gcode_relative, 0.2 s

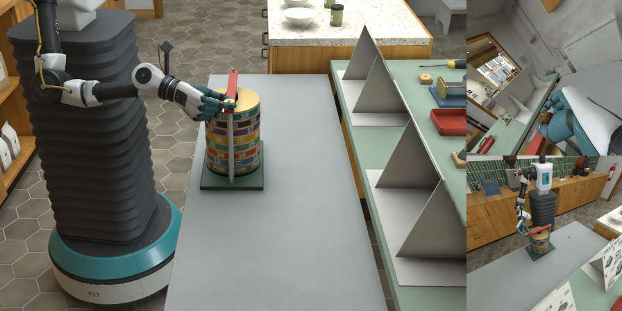R 575 -402 264, 89 37 -27, 39 -92 0, 8, tips 14 32 123, 16 65 125, 7 45 63, -10 42 56, -22 41 51. Base. Camera 830 -1594 878, -17 83 -54, 98 19 -2

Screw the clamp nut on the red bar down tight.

G91 G1 X-0.1 Y0.3 Z-0.3 A0.2 B0.3 C-6.1 S0.0
M100 (ring) 0.4 1.7 -0.8
M100 (little) -0.4 1.0 0.2
